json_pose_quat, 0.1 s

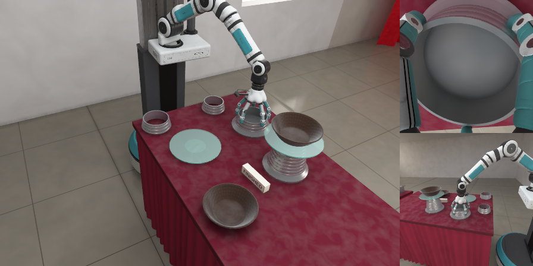R 688 182 60, 15 -12 -98, -27 95 -16, 152, tips 0 -83 148, 78 -23 148, 49 68 147, -49 69 147, -82 -25 148. Base. Camera 1663 -649 945, -68 37 -63, 45 89 5
{"arm": {"position": [0.688, 0.182, 0.060], "rotation": [0.066, -0.140, 0.985, -0.071], "gripper": 0.152, "thumb": [0.000, -0.083, 0.148], "index": [0.078, -0.023, 0.148], "middle": [0.049, 0.068, 0.147], "ring": [-0.049, 0.069, 0.147], "little": [-0.082, -0.025, 0.148]}, "base": [0.000, 0.000, 0.000]}

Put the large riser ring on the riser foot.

{"arm": {"position": [0.686, 0.182, 0.059], "gripper": 0.127, "thumb": [0.000, -0.080, 0.149], "index": [0.073, -0.021, 0.149], "middle": [0.043, 0.063, 0.149], "ring": [-0.044, 0.062, 0.149], "little": [-0.076, -0.021, 0.150]}}
